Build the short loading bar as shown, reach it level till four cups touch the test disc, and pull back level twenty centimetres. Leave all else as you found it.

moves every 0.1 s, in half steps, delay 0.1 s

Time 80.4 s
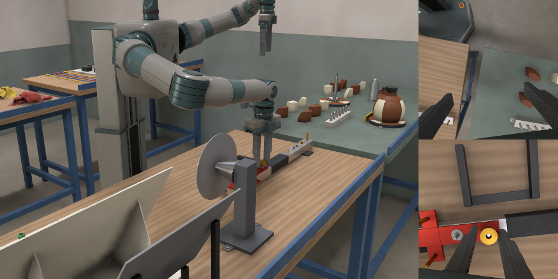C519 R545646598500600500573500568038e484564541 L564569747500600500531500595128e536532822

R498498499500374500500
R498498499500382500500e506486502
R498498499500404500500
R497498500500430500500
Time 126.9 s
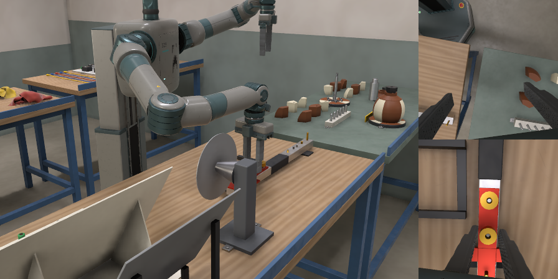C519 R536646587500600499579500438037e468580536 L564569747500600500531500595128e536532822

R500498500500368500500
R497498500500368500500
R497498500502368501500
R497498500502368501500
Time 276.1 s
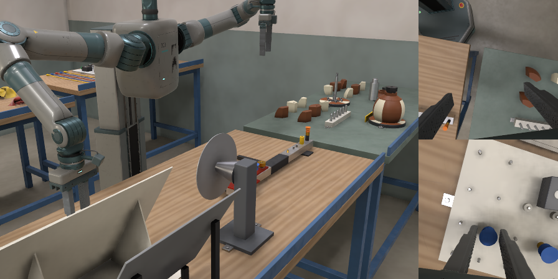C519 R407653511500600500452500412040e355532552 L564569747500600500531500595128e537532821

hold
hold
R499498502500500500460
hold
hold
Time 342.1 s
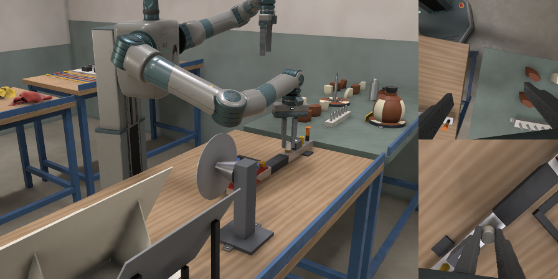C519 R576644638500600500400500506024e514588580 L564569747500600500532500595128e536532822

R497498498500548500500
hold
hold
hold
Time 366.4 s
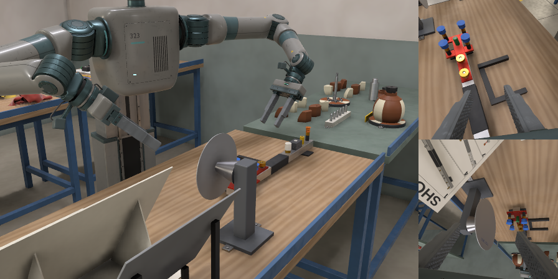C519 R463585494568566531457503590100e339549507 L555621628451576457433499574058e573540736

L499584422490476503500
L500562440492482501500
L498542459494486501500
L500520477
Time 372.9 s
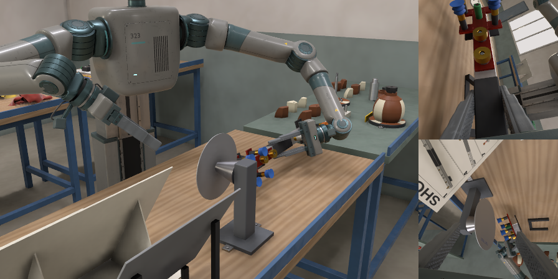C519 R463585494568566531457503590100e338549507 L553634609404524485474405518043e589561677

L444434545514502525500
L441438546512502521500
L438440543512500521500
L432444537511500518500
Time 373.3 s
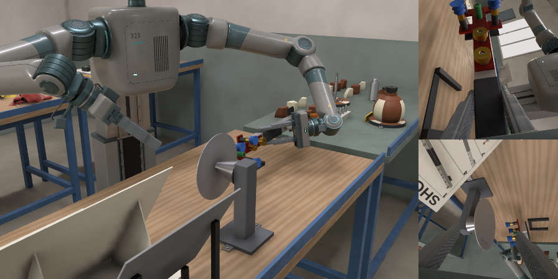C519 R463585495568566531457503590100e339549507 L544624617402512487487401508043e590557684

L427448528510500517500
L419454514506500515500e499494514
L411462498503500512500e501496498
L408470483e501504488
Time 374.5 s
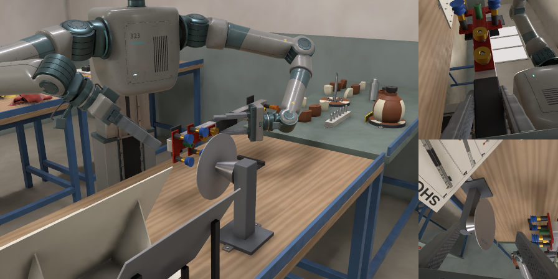C519 R463585495568566531457503590100e339549507 L501613611401501486499400499043e589559683

L409486461e493532440
L409486464e491530438
L412488467499500502500e490530437
L429488474e490526447
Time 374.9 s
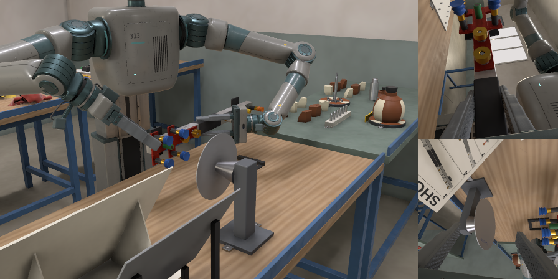C519 R463585494568566531457503590100e339549507 L486612604401501485499400499043e589563674

L449490482e491520458
L470490493
hold
hold
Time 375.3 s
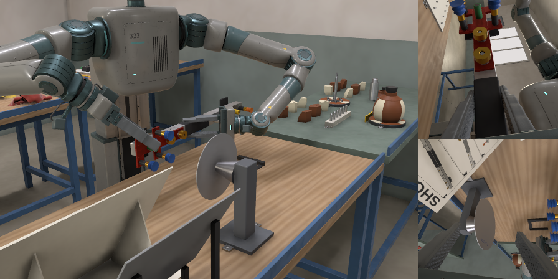C519 R463585494568566531457503590100e339549507 L476611599401501485500400499043e587566666

hold
hold
hold
hold
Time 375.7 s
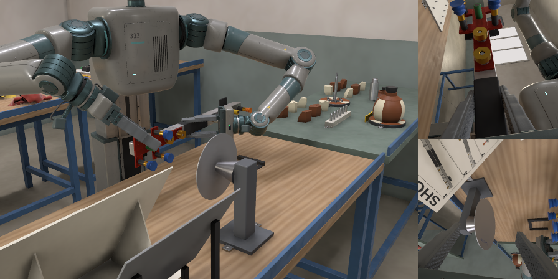C519 R463585494568566531457503590100e339549507 L475611599401501485500400499043e587567666

hold
hold
hold
hold
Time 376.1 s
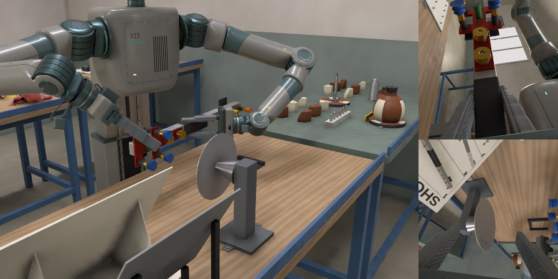C519 R463585494568566531457503590100e339549507 L475611599401501485500400499043e587567666

L512494494
L528494483
L547494468
L560494457496498502500
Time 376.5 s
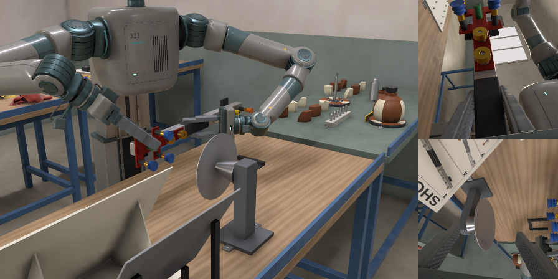C519 R463585495568566531457503590100e339549507 L477611598401500486500400499043e587566666

L568494449e502488481
L574492445
L575492444500496500500
L575492444
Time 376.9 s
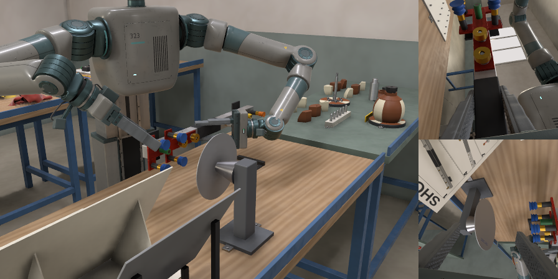C519 R463585494568566531457503590100e339549507 L488612590401499486500400501043e587564662

L573492442
L573492442e494498461
L572492444e494496458
L567492448
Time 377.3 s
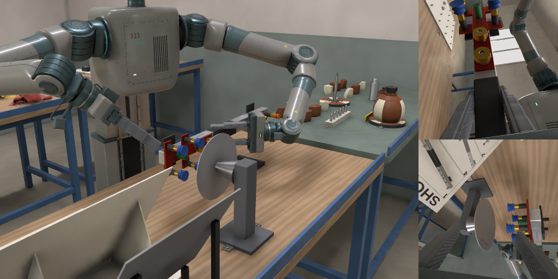C519 R463585494568566531457503590100e339549507 L502612580401500486500400500043e587563657

L554492458
L541490468
L530490477
L522490484
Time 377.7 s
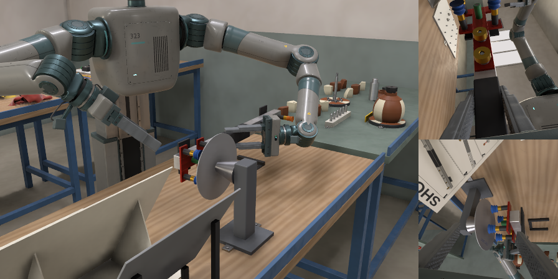C519 R463585494568566531457503590100e338549507 L512612572401500486500400500043e586563652

L517492488
L510492493
L506492495
L505492496
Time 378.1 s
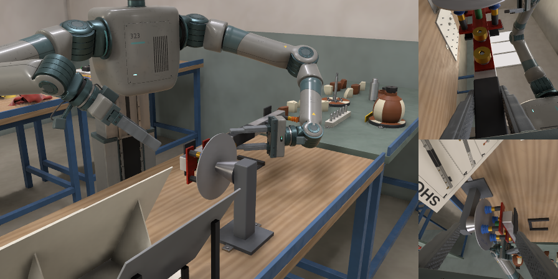C519 R463585494568566531457503590100e338549507 L516612569401500485500400500043e586563650

L504492498
hold
L501492498
hold
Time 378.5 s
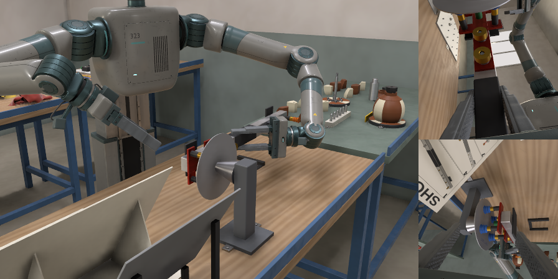C519 R463585494568566531457503590100e338549507 L516612569401500486500400500043e585563649

L503492500
L503492500
hold
hold
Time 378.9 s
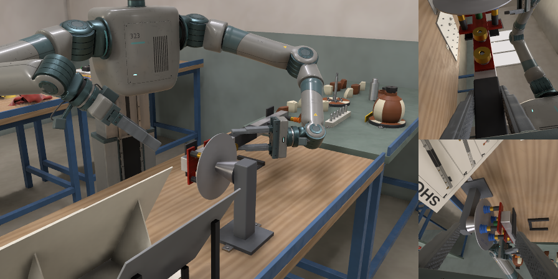C519 R463585494568566531457503590100e338549507 L517612568401500486500400500043e585563649

hold
L500492500
hold
hold
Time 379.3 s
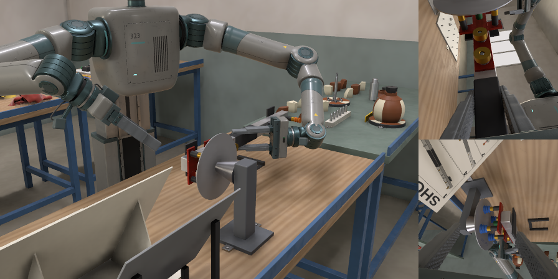C519 R463585494568566531457503590100e338549507 L517612568401500486500400500043e585563649

hold
hold
hold
hold
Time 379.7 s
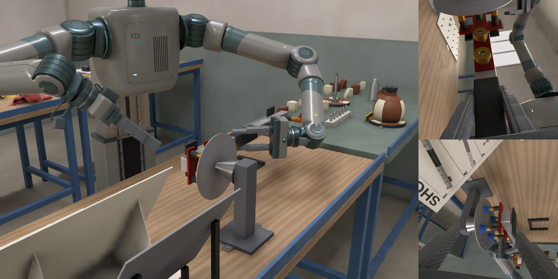C519 R463585494568566531457503590100e338549507 L517612568401500486500400500043e585563648

hold
hold
hold
hold
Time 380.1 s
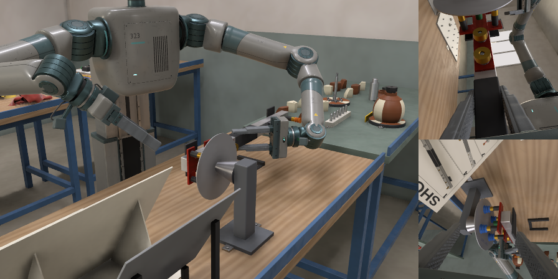C519 R463585494568566531457503590100e338549507 L517612568401500486500400500043e585563649

hold
hold
hold
hold
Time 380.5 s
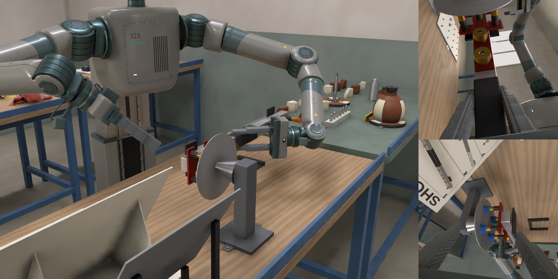C519 R463585494568566531457503590100e338549507 L517612568401500486500400500043e585563649

hold
hold
hold
hold
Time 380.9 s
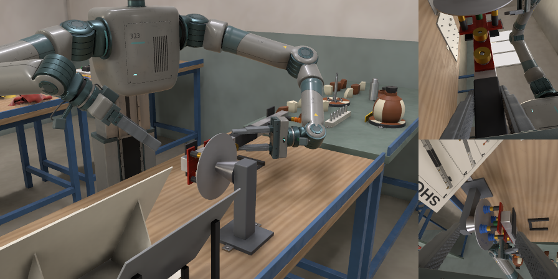C519 R463585494568566531457503590100e338549507 L517612568401500486500400500043e585563649

hold
hold
hold
hold
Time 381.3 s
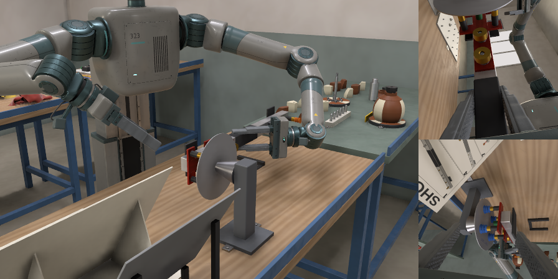C519 R463585494568566531457503590100e338549507 L517612568401500486500400500043e585563649

hold
hold
hold
hold
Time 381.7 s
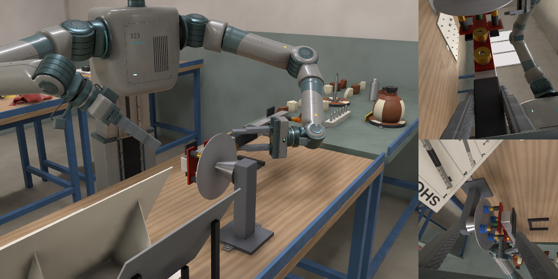C519 R463585494568566531457503590100e338549507 L517612568401500486500400500043e585563649

hold
hold
hold
hold
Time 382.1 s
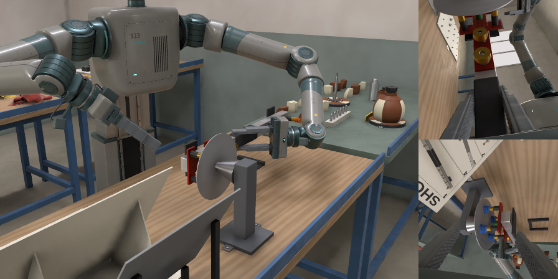C519 R463585494568566531457503590100e338549507 L517612568401500486500400500043e585563649

hold
hold
hold
hold
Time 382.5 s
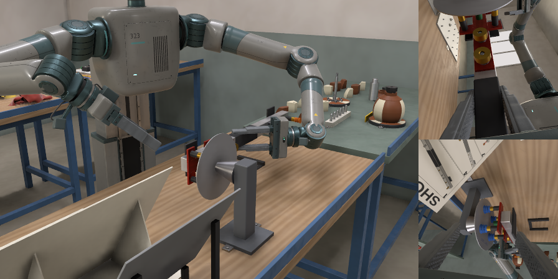C519 R463585494568566531457503590100e338549507 L517612568401500486500400500043e585563649

hold
hold
hold
hold
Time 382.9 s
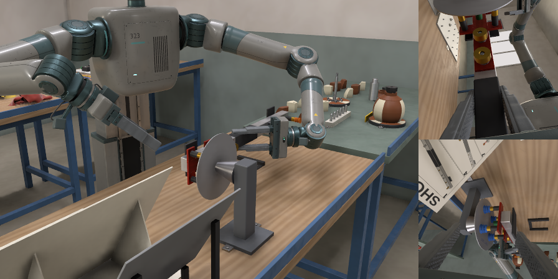C519 R463585494568566531457503590100e338549507 L517612568401500486500400500043e585563649

hold
hold
hold
hold
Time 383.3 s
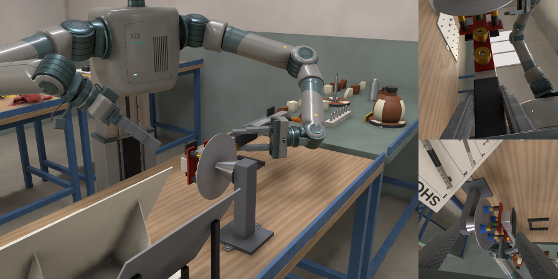C519 R463585494568566531457503590100e338549507 L517612568401500486500400500043e585563649

hold
L502492501
hold
hold
